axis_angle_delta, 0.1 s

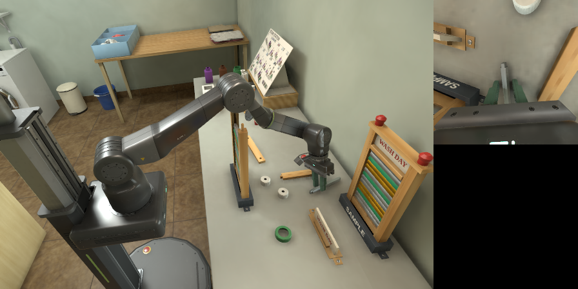R 780 17 20, 7 -25 -97, -29 92 -26, 28. Base. Camera 360 -632 814, 3 79 -62, 99 -11 -9

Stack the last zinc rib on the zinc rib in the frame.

position: 0.0 0.0 0.0; gripper: 0.0
